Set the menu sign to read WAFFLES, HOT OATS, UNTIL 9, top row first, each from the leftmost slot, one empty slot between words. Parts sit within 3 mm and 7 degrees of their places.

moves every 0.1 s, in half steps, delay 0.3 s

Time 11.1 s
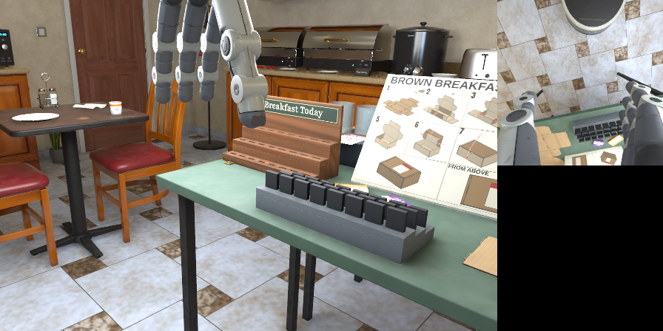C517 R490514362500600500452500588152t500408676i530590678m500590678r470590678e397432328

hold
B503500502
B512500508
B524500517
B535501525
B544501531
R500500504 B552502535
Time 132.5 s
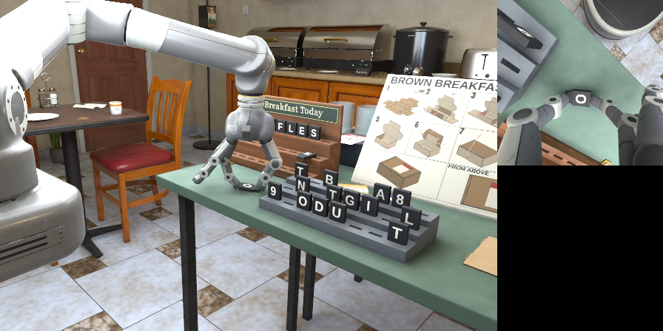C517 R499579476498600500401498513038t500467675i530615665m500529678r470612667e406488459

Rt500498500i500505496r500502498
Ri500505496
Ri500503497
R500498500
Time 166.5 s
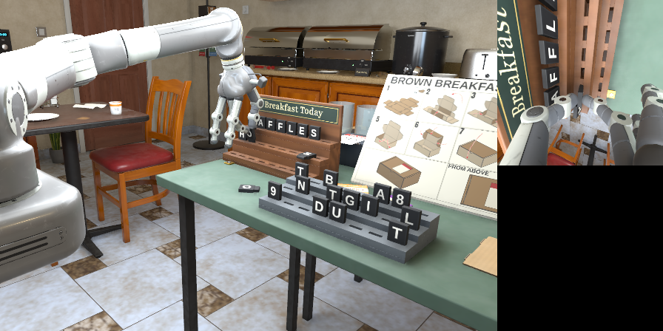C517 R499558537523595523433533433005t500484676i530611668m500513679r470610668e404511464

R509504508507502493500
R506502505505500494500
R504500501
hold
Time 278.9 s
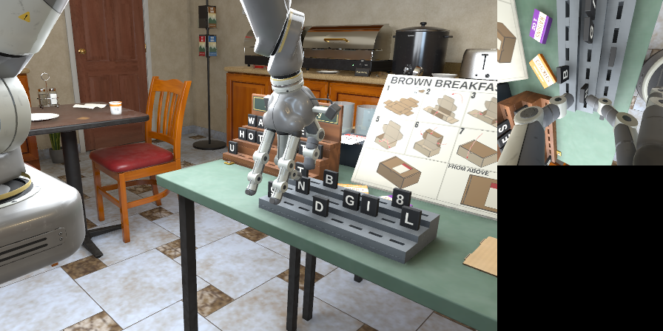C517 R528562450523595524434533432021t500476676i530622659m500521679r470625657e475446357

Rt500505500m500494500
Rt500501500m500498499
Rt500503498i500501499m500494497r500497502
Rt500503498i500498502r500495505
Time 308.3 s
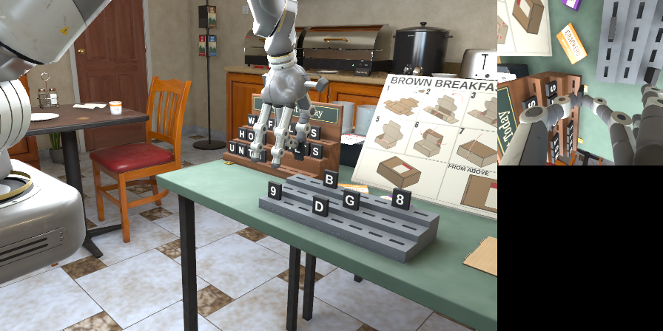C517 R526554482523595523433532433006t500483676i530611668m500512678r470611667e481453379

R461528571e499526562
R479528549
R492528526
R500518508
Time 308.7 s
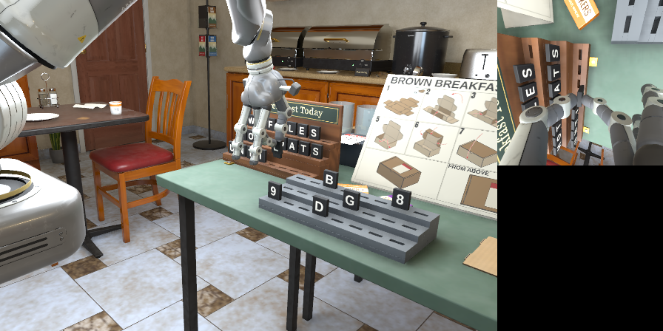C517 R515559501523595522433532433006t500483676i530611668m500512678r470611667e482458395

R500508503
hold
hold
hold
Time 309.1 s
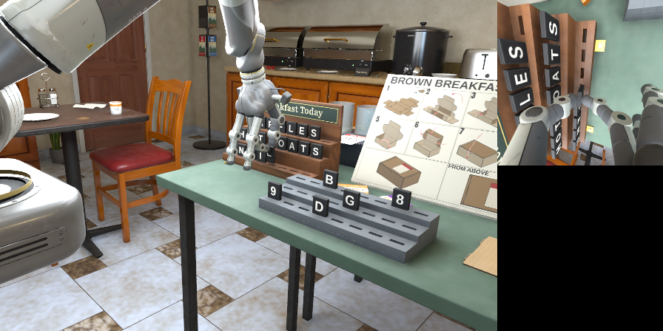C517 R512565509523595522433532433006t500483676i530611668m500512678r470611667e483462402

hold
R503500503500502500500
R506502505
R504506504500502500500
R501508501
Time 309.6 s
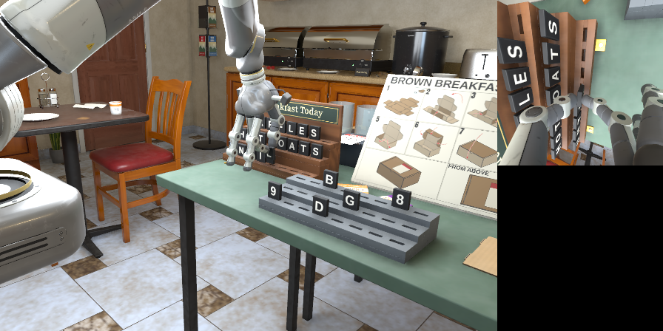C517 R512565509523595523433532433006t500483676i530611668m500512678r470611667e483462402

R500508500
R500508500
hold
R501504501501500499500
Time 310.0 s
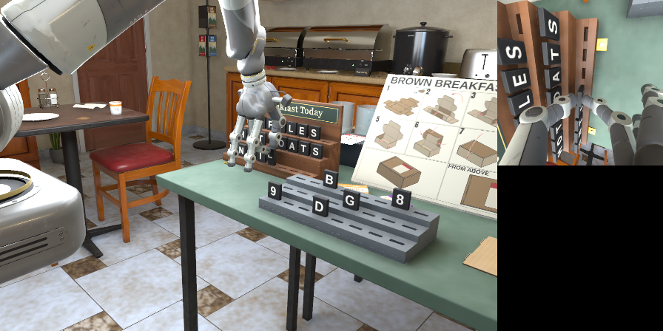C517 R513566510523595523432532434006t500483676i530611668m500512678r470611667e483463404

R504504504504500496500
R506506505507500493500
hold
hold
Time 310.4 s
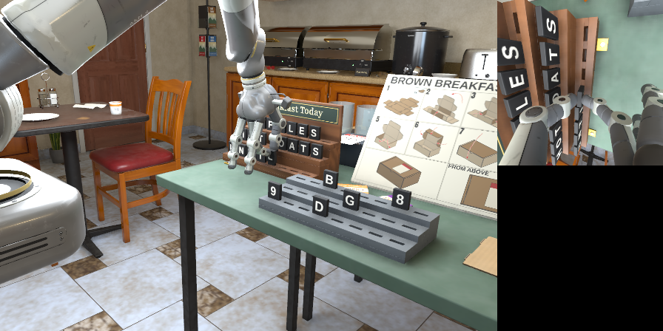C517 R513567510524594523432533434006t500483676i530611668m500512678r470611667e483463404

Rr500499501
hold
hold
Rt500501500m500499500r500500499
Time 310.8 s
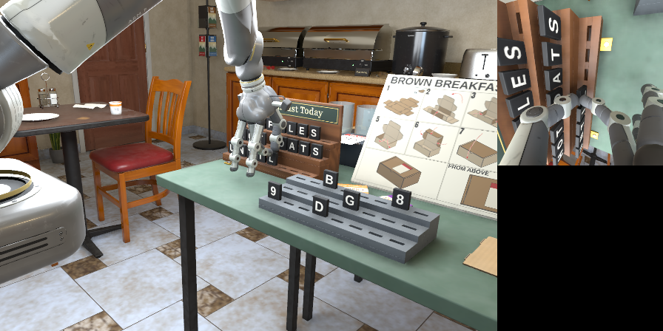C517 R514568511527593526434537435001t500484676i530611668m500509677r470611667e482463404

R500502500t500499500m500501500r500501499
Rt500497500m500503500r500501499
Rt500496500m500504500
Rt500495500m500505500
Rt500491500i500507495m500510501r500506496
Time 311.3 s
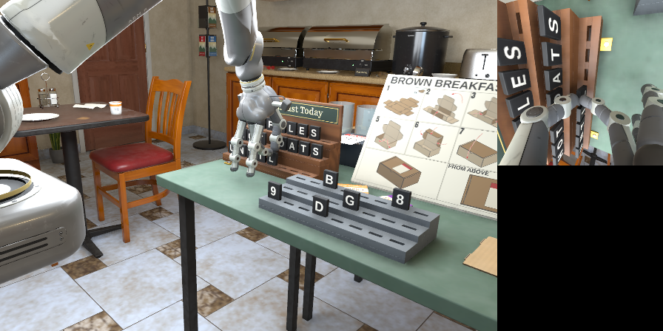C517 R514568510527593526434537435001t500484676i530611668m500509677r470611667e482462404

Rt500490501i500510492m500509501r500510493
Rt500489501i500511492r500511492
Rt500489501i500508494r500508494
Rt500489502i500505496m500502500r500504496
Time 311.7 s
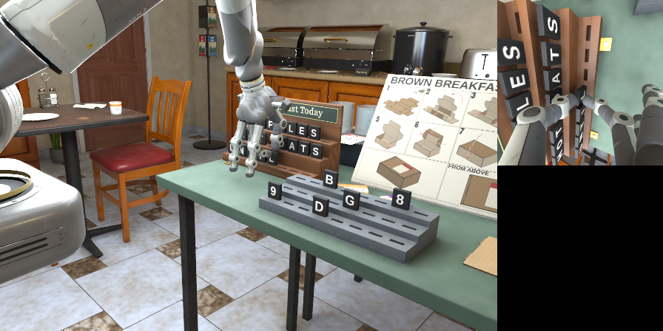C517 R514568510527593526433537435012t500481675i530614666m500516677r470614665e482463404

Rt500495501i500502498r500502498
Rt500503501i500501499r500502498
R497496497t500505500r500503497
R494492495t500505500i500503497r500505496
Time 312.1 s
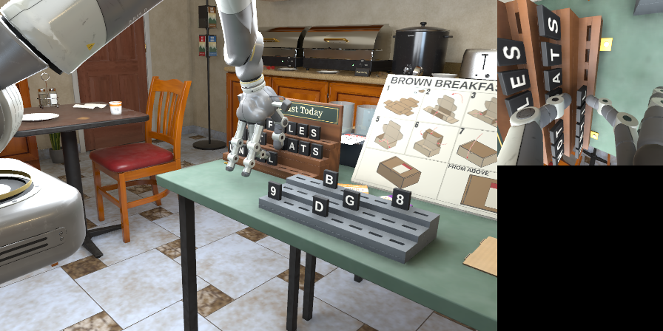C517 R514568510527593526433537435027t500471676i530624658m500521678r470622659e482463404

R488482489
R484472482r500504496
R481462474r500501499
R479456464
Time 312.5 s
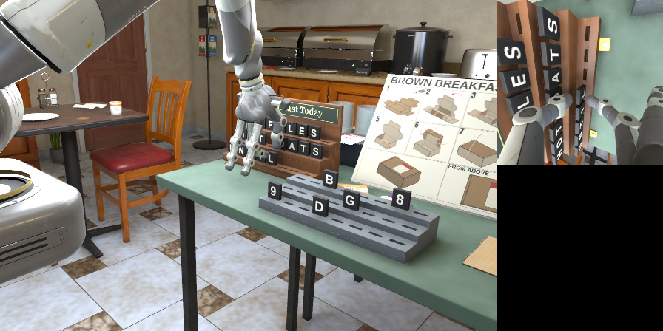C517 R513567510527593526433537435024t500475676i530623659m500522678r470623659e482462403

R478454447
R481456430499498501500e476456434
R490468411497498503500
R501482400496498504500
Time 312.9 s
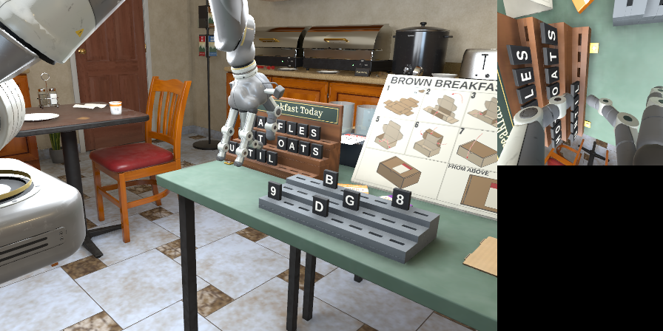C517 R508558503527593526434538435023t500476676i530622659m500522678r470625657e478454397

R509496396
R515508396497500503500
R520516396496500504500
R519520397496498504500e490494428
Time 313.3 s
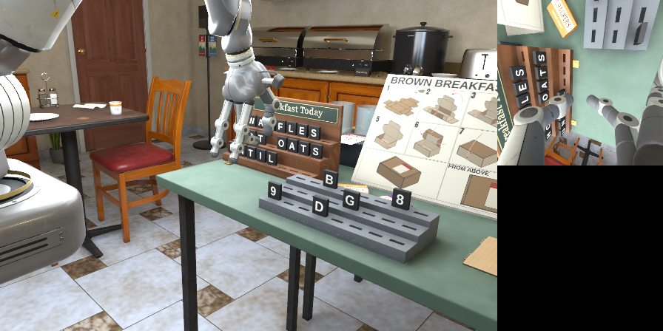C517 R507552482526593525434536434023t500476676i530622659m500522678r470625657e471444381

R518526405e493498434
R515532416e495500449
R511534444499500501500e503504473
R506532473e508506494
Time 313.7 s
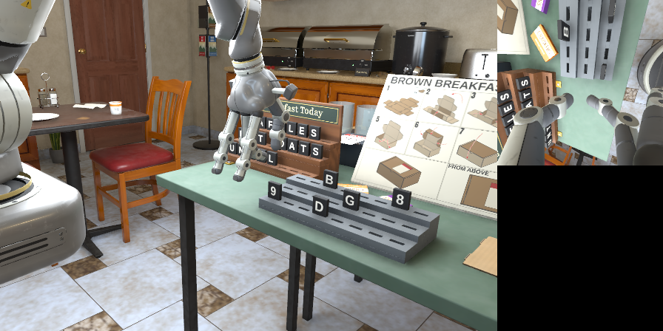C517 R511556459524594524434534433023t500476676i530622659m500522678r470625657e466440365

R503522491
R499510499
R499504499
hold
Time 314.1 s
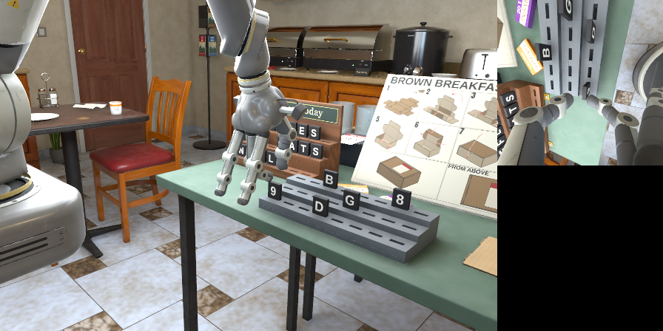C517 R513562449523594524434533433023t500476676i530622659m500522678r470625657e466440358

hold
hold
R501514501t500505500i500503498m500495500
R501528501
R500526500t500505500m500495500
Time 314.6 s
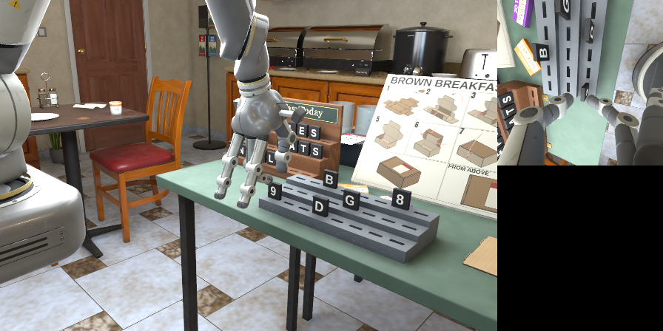C517 R513564449523594523434533433023t500476676i530622659m500522678r470625657e467441358

R499516499t500505500m500495500
Rt500505500m500495500
Rt500505500m500495500
Rt500505500m500495500
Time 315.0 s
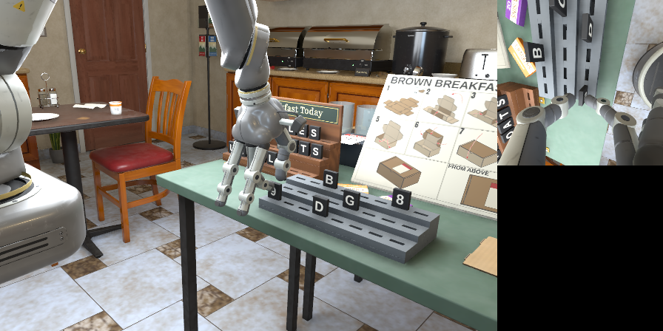C517 R513568449523595523434533433014t500480676i530624658m500518678r470625657e469442360

Rt500502499i500499501m500496498r500499501
Rt500502498i500494505m500495497r500495504
Ri500493506r500493506
Ri500492506m500496498r500493506
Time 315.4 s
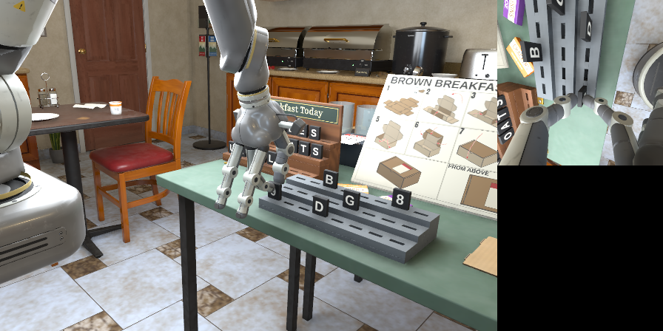C517 R513569449523594523434533433007t500484676i530624657m500514679r470625657e469442361

R500492500i500493506r500492506
R500482500i500493505
R501466499
R500454503i500497502r500497502
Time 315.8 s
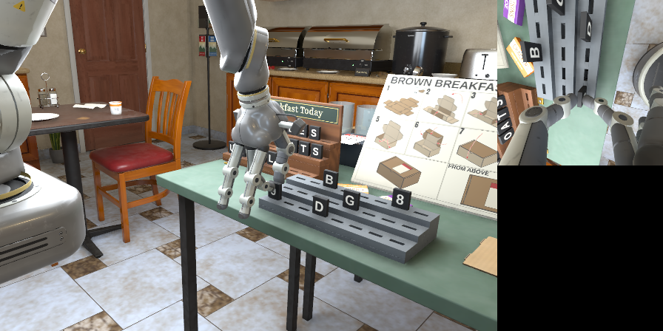C517 R513569449523594523434533433007t500484675i530618662m500514678r470619662e469442361

R503448514
R508450529
R518466557t500502500i500499501r500498501
R524484583
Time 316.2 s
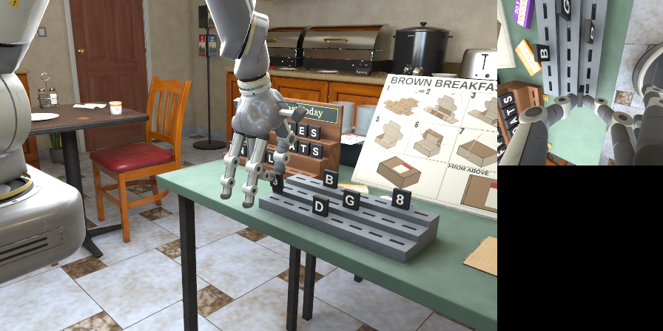C517 R513562449523594523434533433006t500484675i530611667m500514678r470613666e466440358

R528498597
R526506598e555542570
R526512598500502500500e552548573
R528518597e544548576
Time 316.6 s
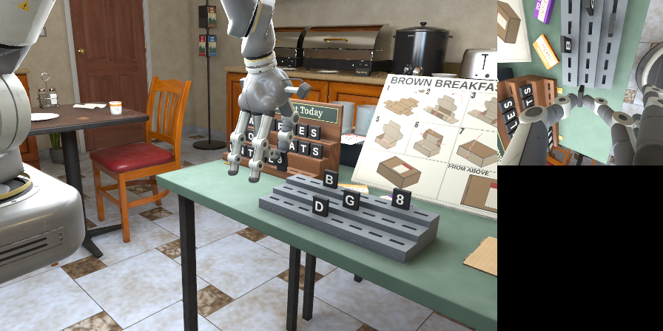C517 R516554461523595523434533433006t500484675i530611668m500514678r470610668e470442364

R526524590e535548574
R524528577e528546564
R517528552e519536545
R511526527e511522524
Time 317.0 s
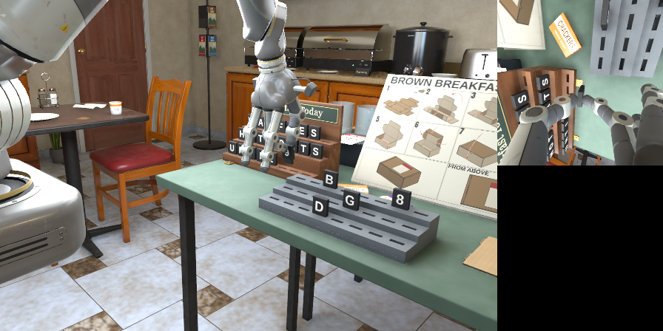C517 R522557483522595522433531433006t500484676i530611668m500514678r470610668e481453380

R507516510e506510508
R502508504
hold
R500500500501500499500
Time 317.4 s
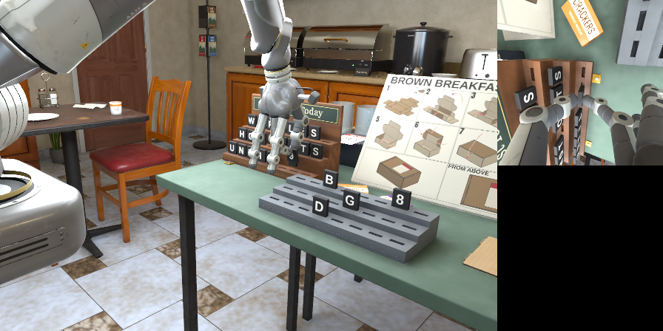C517 R526563495522595522433531433006t500484676i530611668m500514678r470610668e486461391

R501500499
hold
hold
hold
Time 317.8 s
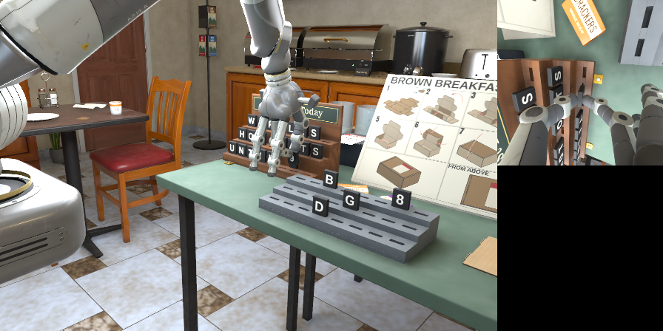C517 R526564496523595523433532433006t500484676i530611668m500514678r470610668e487462392

R500504500500502500500
R501510499
R503512500501502501500
R501508501
R500504500500500500500
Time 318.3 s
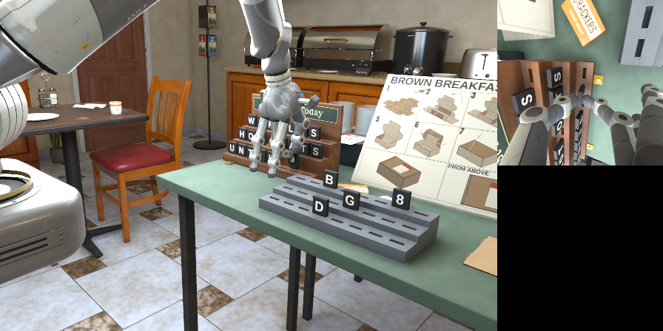C517 R527565496523595523433533434006t500484676i530611668m500514678r470610668e487462392

R500504500
R503506503504500496500
R506508505507500493500
R504504504505500494500
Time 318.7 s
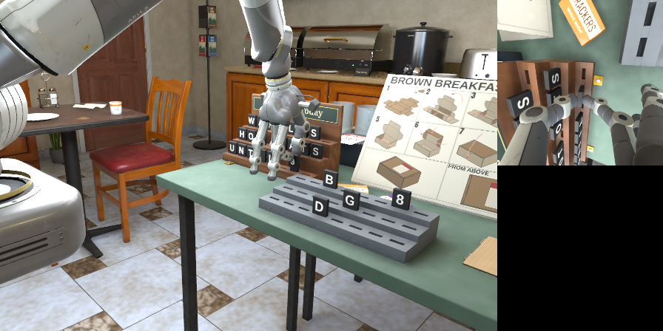C517 R527566496523595523432533434006t500484676i530611668m500514678r470610668e487462392

hold
hold
hold
R500502500m500498500
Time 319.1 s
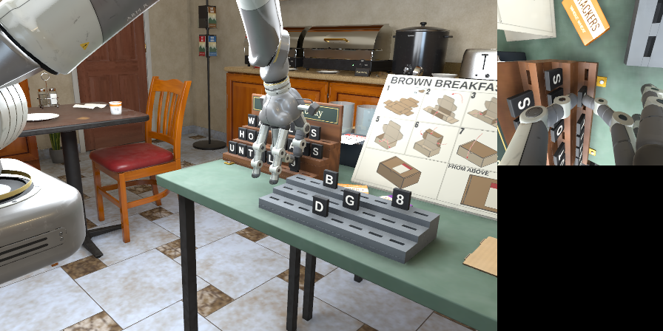C517 R528568497526593526433537435007t500484676i530611668m500513677r470610668e487462392

Rt500501500m500499500
R500502500t500499500m500501500
R500502500t500497500m500502499
R499498499t500496500m500503500
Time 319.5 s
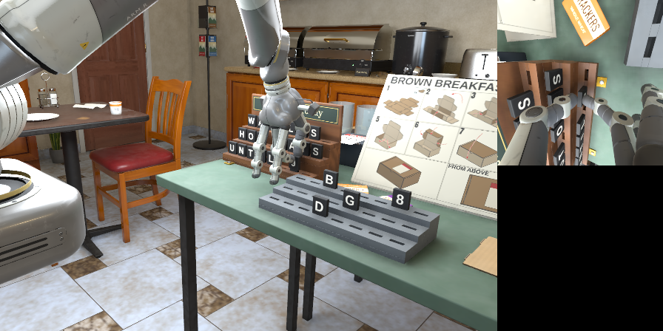C517 R528568497527593526433537435007t500484676i530611668m500514678r470610668e486461392

R496490496t500495500m500504500
R493478490t500493500i500507495m500505500r500507495
R492470485t500495500i500510492m500505500r500511492
R495466470499500501500t500497500i500511491r500511492
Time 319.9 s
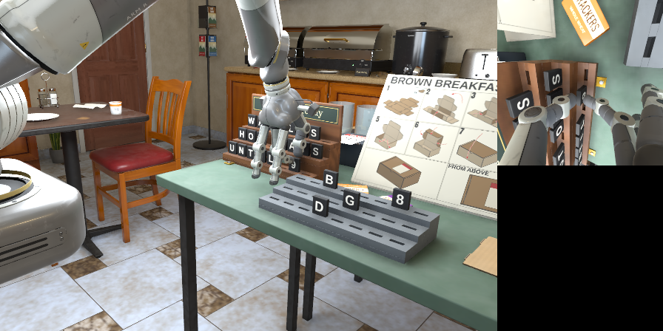C517 R528568496527593526433537435011t500481676i530611668m500516678r470610668e486461392

R501468455496500504500i500508493r500508494
R512470434495500506500r500505496
R518476422492498509500i500503498
R527480413490498510500e506496438
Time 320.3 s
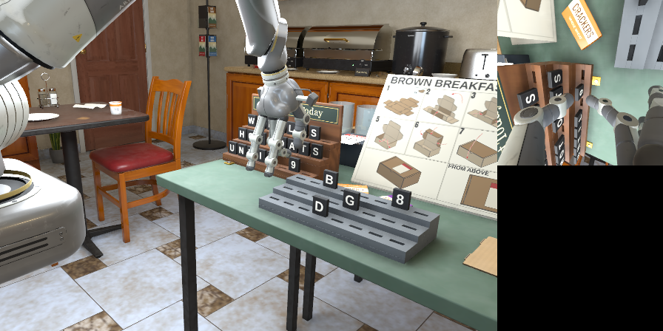C517 R526561491526593526433537435022t500476676i530620660m500521678r470620661e484457388

R531484406489498512500r500501499e509502437
R533486400488498513500
R533488400485500513500
R535488401485500513500e505508450
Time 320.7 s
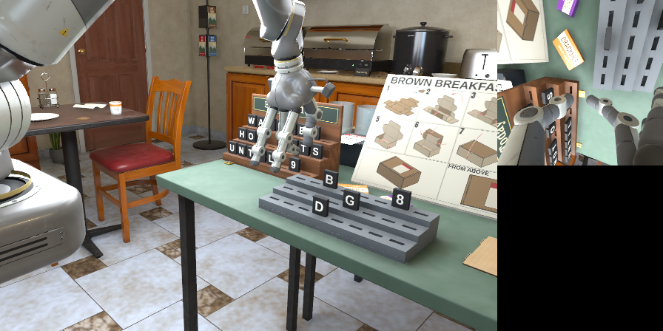C517 R531556473520596521432529433022t500476676i530625657m500521678r470624658e483453375

R533490403488498513500e515522440
R535492404490498510500e512522443
R531496411490500507500e504512455
R522500436493500504500
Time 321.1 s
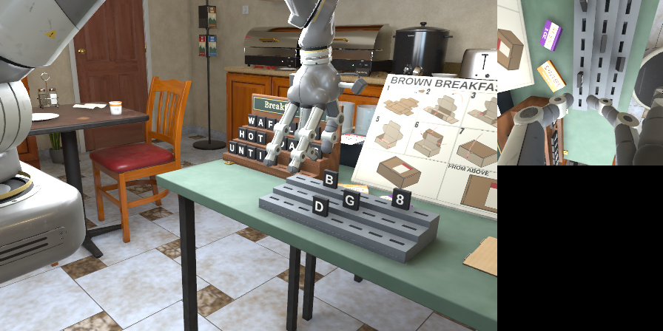C517 R537553454512598512430517430022t500476676i530624657m500522678r470624657e483454363

R514504458497500503500
R508506477
R503504491
hold
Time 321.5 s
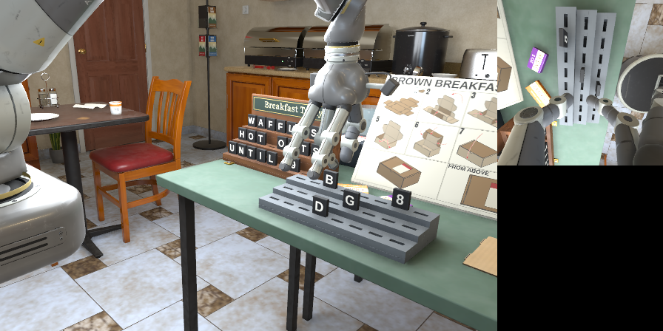C517 R543552434507600507430509429022t500476676i530624657m500522678r470624657e484457352

hold
R500500500
hold
Rm500501501
Rt500490504i500496504m500510504r500496504
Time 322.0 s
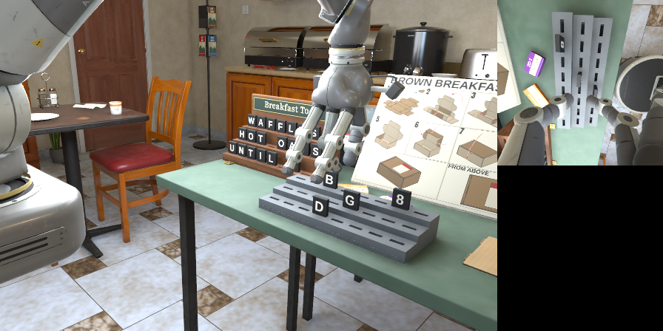C517 R544553432506600506430509429022t500476676i530624657m500522678r470624657e484457350

Rt500468507i500485511m500532506r500485511
Rt500444504i500479515m500547504r500475517
Rt500444498i500473516m500556497r500476515
Rt500457493i500485508m500541494r500479511
Rt500476493i500494502m500524494
Rt500487496i500502498m500510497
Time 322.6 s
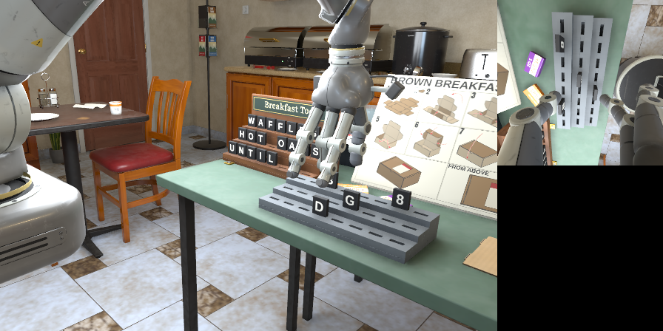C517 R544553432506600506430509429093t500441684i530605672m500557684r470607670e484457350

Ri500504497
R500502500t500501499i500498497m500498500r500495501
R501508501t500503501i500501498m500498501r500498501
R503518506t500503499i500499497m500497500r500497500
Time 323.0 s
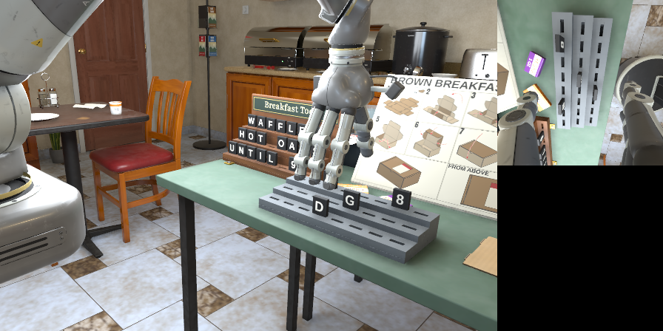C517 R544553432506600506430509429152t500409677i530588681m500590678r470591678e484457350

R506536508t500501500i500503498m500499500
R507554507i500501499r500499500
R504570504t500499500m500501500
R501576501t500502500i500499500m500499500r500499500
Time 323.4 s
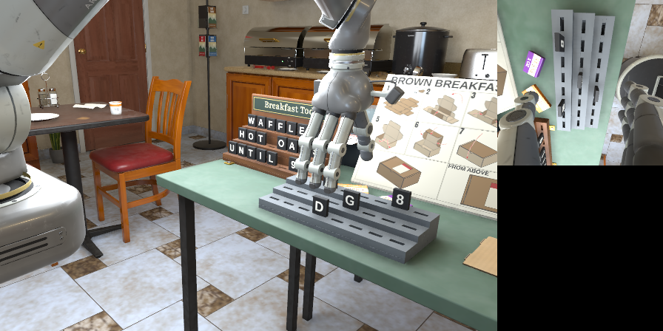C517 R545556433506600506430509429152t500411677i530587679m500587679r470588678e486458351

R500564500t500500499i500498499m500500499e521530501
R499546499t500501500i500501500m500499500r500499500e515524498
R499524499t500499499i500500499
R500510500
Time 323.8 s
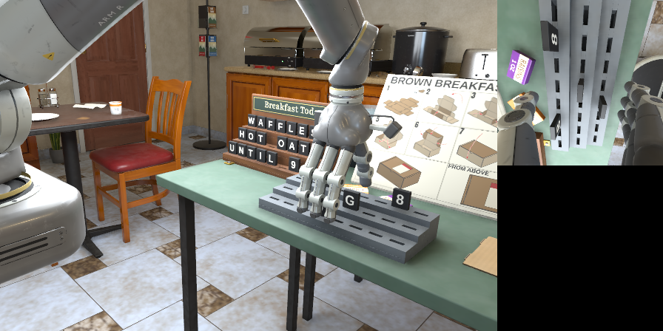C517 R546571434506600506430508429152t500412677i530587679m500587679r470587678e491464353

hold
hold
hold
R500504500t500505500i500494500m500496500r500496500
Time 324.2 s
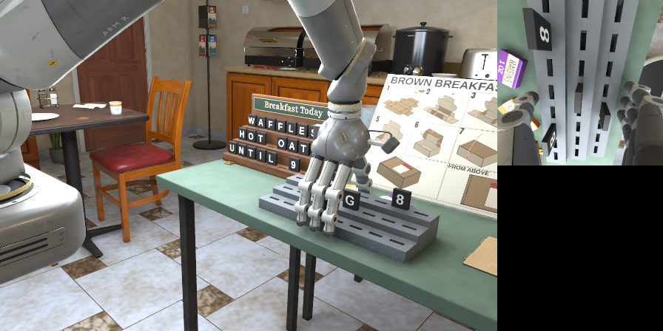C517 R546576434506600506430509429152t500411676i530587678m500587678r470586678e493468353

R500508500
R500506500t500505500i500495500m500496500r500496500
R500504500t500503500i500495500m500496500r500496500
Rt500503500i500495500r500496500
Ri500495500m500497500
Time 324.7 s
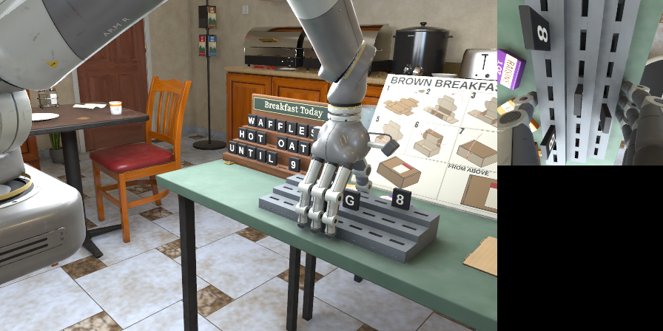C517 R546577434506600506430509429144t500416676i530581678m500583679r470583679e493468353

Rt500503500i500495500m500497499r500497499
Rt500503499i500500501m500497499r500497499
Rt500498500m500497500r500496500
Rt500499500i500498500m500500501r500499500
Rt500510503i500492501m500495502r500494502
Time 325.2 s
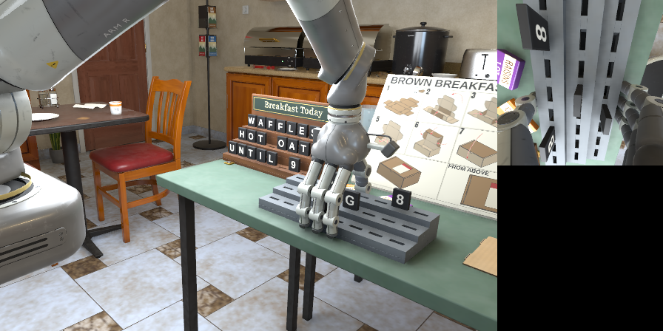C517 R546578434506600506430509429137t500419676i530577678m500579679r470578679e494468353

Rt500523504i500486502m500489502r500489503
Rt500531503i500483502m500484502r500484503
Ri500482502r500484502
Ri500481502m500484502r500483502
R499496499
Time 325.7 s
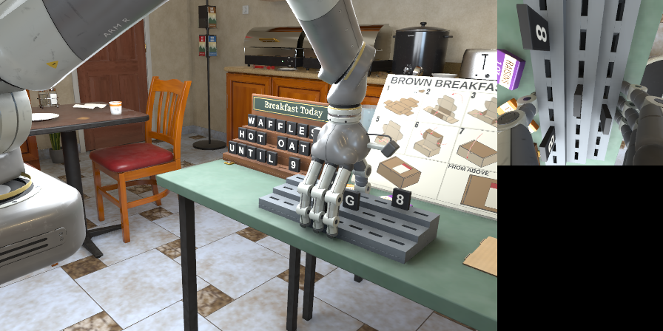C517 R546578434506600506430509429131t500421677i530576678m500576679r470576678e494468353

R499494499
R494488495500498500500
R490480490500494500500
R482472484501490499500
R478468480501486499500
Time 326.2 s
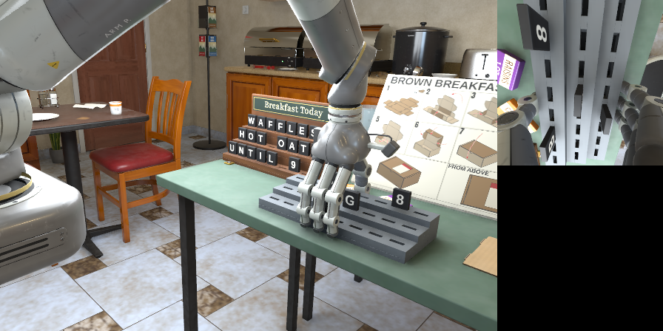C517 R546578433505600506430508429130t500422676i530575678m500576679r470576678e494468353

R475466474501482499500
R472472474501476499500
R472482474500470500500
R476490475500466500500e496512461
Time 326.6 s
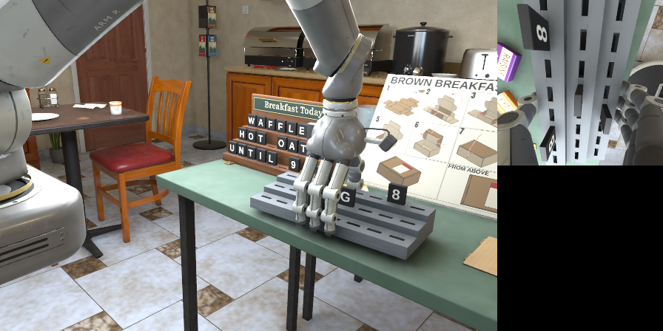C517 R541574429505600507437508423130t500422676i530576678m500576679r470576678e491466349

R484492482500466500500e502520463
R488492486500466500500e503518473
R493492496501464501500e505518480
R497492500503464500500
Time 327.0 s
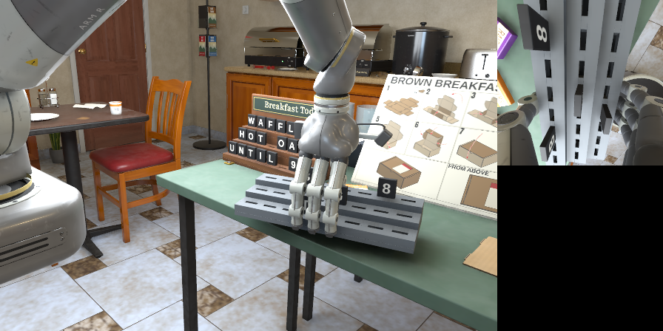C517 R536572424504600507458508410130t500422676i530576678m500576679r470576678e488465340

R499492499501466499500
R499490499500466500500
R500490500501466501500
R500490500503466500500
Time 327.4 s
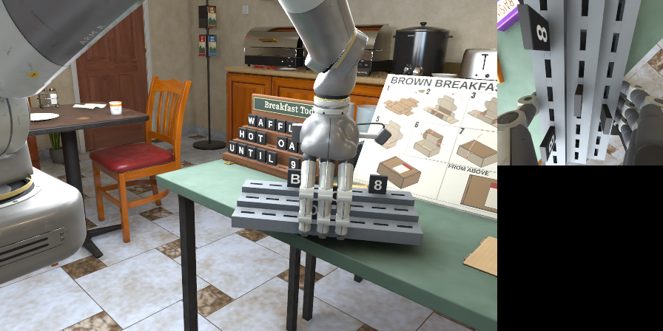C517 R535572423501600508485508402130t500422676i530576678m500576679r470576678e490470335

R499490499501466499500
R497490500500466500500
R500492500501466501500e512530490
R500492500501466501500e512532490
